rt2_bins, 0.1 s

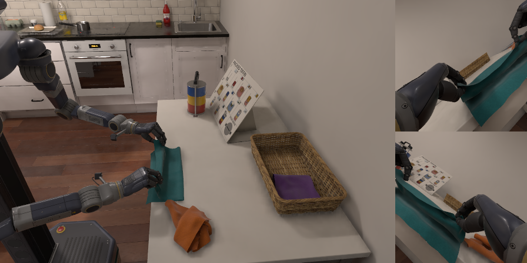R 545 -142 902, 70 32 -64, 58 27 77, 0, tips 17 45 122, 24 54 124, 6 52 124, -11 43 56, -22 42 51. L 553 109 891, 70 -33 -64, -58 27 -77, 0, tips 16 -44 122, 23 -56 125, 6 -53 124, -10 -43 56, -22 -42 51. Base. Camera 629 -875 1604, 7 83 -55, 100 -8 0

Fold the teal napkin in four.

0 125 128 125 129 126 128 255 128 128 128 128 128 128 128 128 128 128 128 128 128 128 128 126 128 126 127 126 128 255 128 128 128 128 128 128 128 128 128 128 128 128 128 128 128 128 128 128
